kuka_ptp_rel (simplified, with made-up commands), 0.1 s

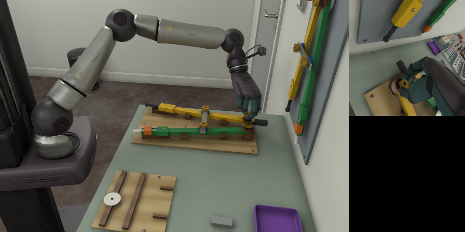R joints -38 52 -53 63 4 70 76, 666 16 64, 0 0 -100, 25 -97 0, 16, tips 16 31 124, 24 62 125, 6 62 125, -10 41 63, -21 40 56. Torso joints 492. Base. Camera 335 -785 593, 9 83 -54, 99 -12 -1

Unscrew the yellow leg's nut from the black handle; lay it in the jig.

PTP_REL {A1 1.58, A2 -4.04, A3 3.52, A4 4.24, A5 -0.48, A6 -7.76, A7 -9.53}
GRIP(0.8)
SET_thumb({thumb_x 0.5, thumb_y 1.4, thumb_z -0.2})
SET_index({index_x 0.1, index_y -1.6, index_z -0.7})
SET_middle({middle_x 0.1, middle_y -0.9, middle_z 0.2})
